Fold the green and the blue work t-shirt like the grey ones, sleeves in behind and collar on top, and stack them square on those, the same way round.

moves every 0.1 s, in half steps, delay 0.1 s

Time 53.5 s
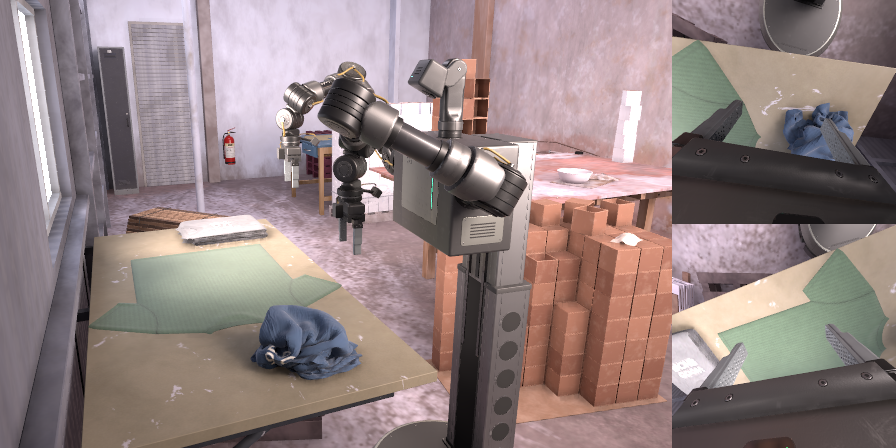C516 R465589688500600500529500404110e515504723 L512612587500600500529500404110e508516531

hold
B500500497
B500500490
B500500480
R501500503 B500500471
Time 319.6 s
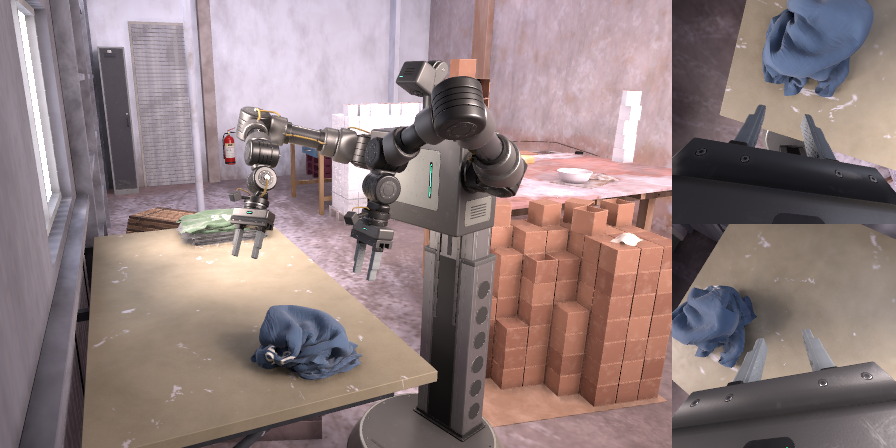C516 R443621580483586452407501536050e437541667 L521621546484598491453501588051e562520511

R540560469504488501500 L531560508509516486500e490542484
R525536481 L522536505505510491500e496526488
R510512495
R501500503 L501500503
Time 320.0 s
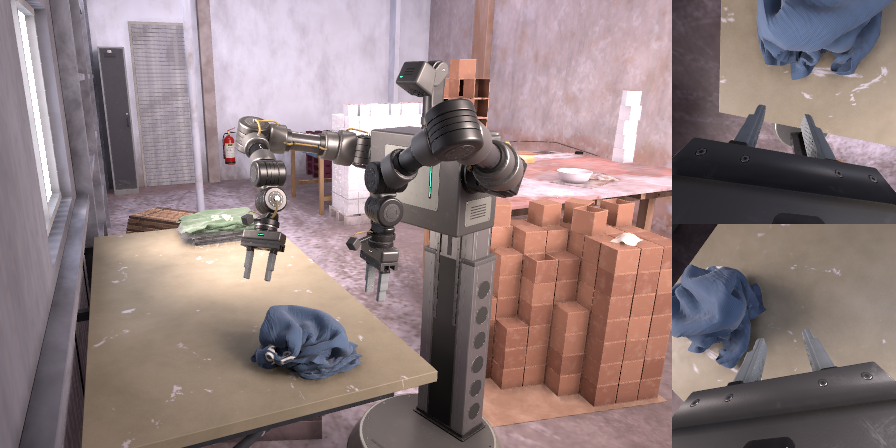C516 R450631574485587452404500529050e438545659 L527631547492600497461500592051e560526508

hold
hold
hold
hold
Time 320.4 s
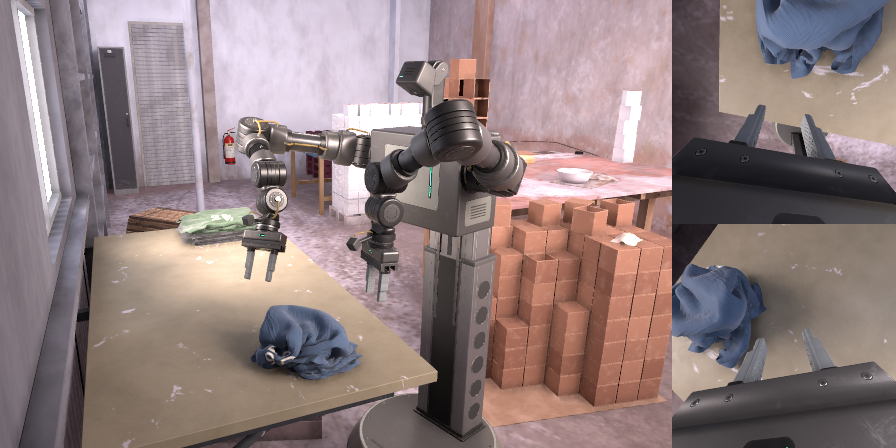C516 R450631575485587452404500530050e438545659 L526631547492600496461500592051e560526509

R499498502
hold
hold
hold
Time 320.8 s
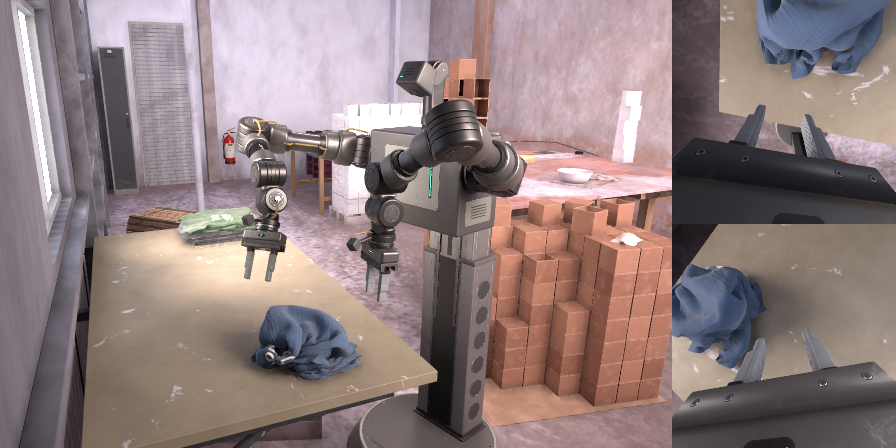C516 R450631575485587452404500530050e437545660 L526631547492600496461500592051e560526509

hold
R501514484497490501497 L493514502499500504500
R504528468493482502500 L484530503497500508500
R504534461491478501500 L480536504497500509500
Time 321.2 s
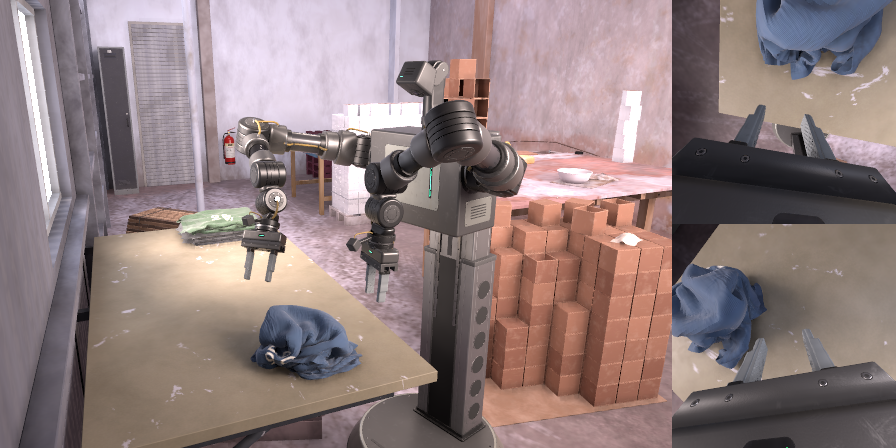C516 R450633572487586451403500525047e437549658 L526633547490599496461500592051e558529509

R502534461492478499496 L480536504497500509500
R504534463492478499500 L482534504497500509500
R506532462491478501497 L482534504497500509497
R506532462491478501500 L482534504497500509500
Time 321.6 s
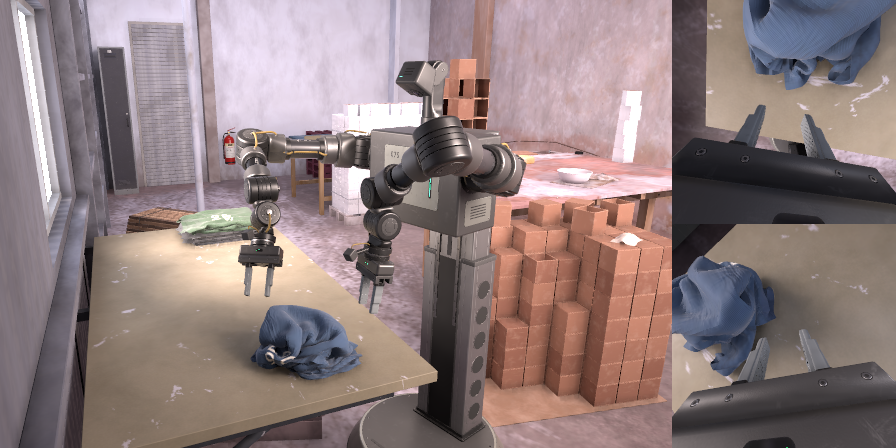C516 R451641564496583444400501508040e437557656 L521641548483598493461500592051e554537509

R506534464493478502500 L482536504495500509500
R503534465493478502500 L482536504495500509500
R504530468492480499500 L482532503497500508500e482526509
R504518480494488500500 L491518501e492514504
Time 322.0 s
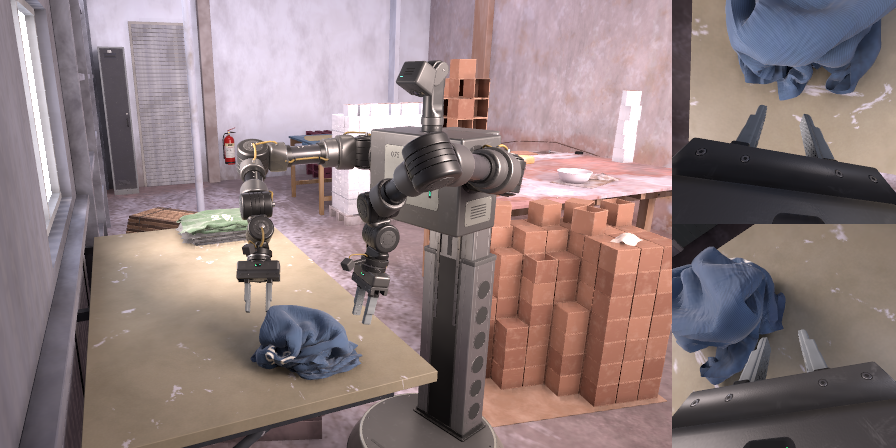C516 R452648556505580440400500491040e438565652 L517649549477597490461500592048e549544511

R502506494497496501497 L499504502499500502500
hold
hold
L500500500
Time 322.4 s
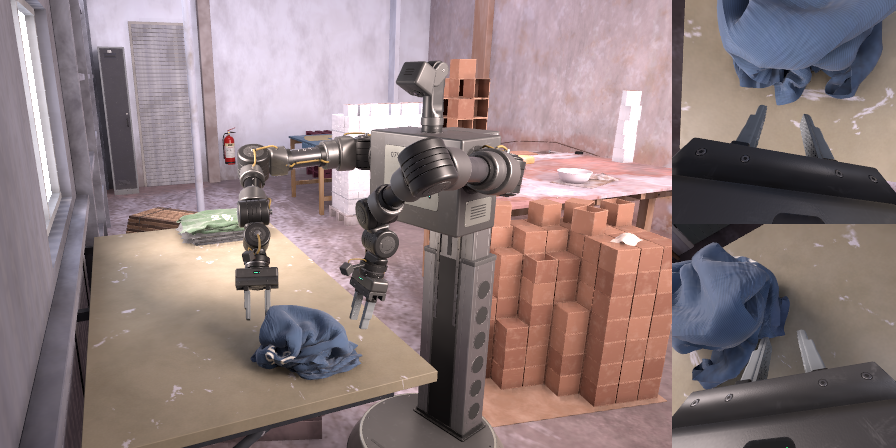C516 R452650554507579439401499488037e439566652 L516651549476597490461500592048e549545511

hold
hold
hold
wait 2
R504506493 L496506501
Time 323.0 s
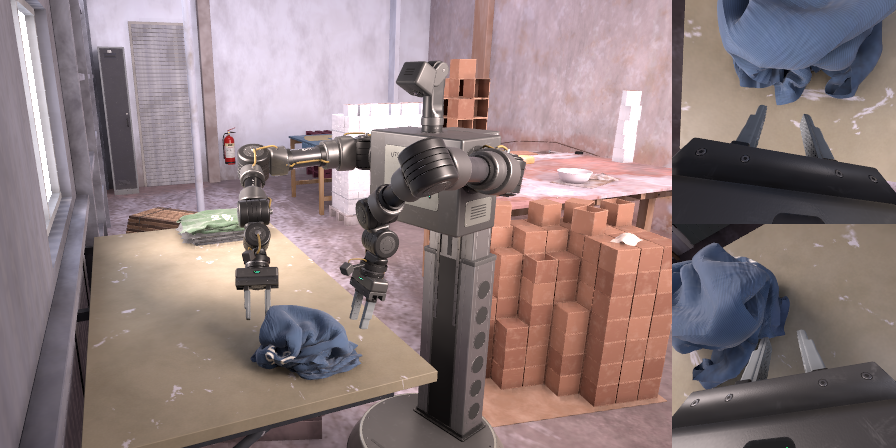C516 R452650554507579438401499488037e439566652 L516651549476597490461500592048e549545511

R509512486 L492512499
R511516485501500498500 L492516497
R509516486 L493514496500500500503
R511516487 L492514497
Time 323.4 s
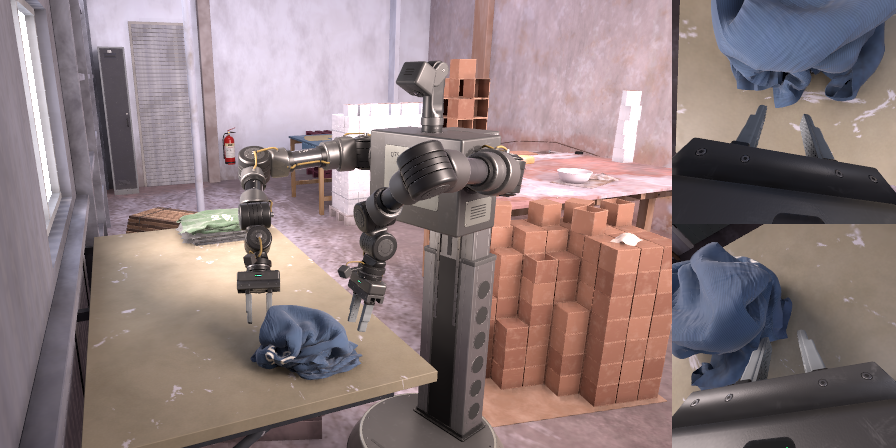C516 R454653551508579439401500488037e440568648 L515653549476597490461500592048e548547511

R511516487 L492514499
R509516486 L492514499
R509516486 L491514497
R510514489 L492514497
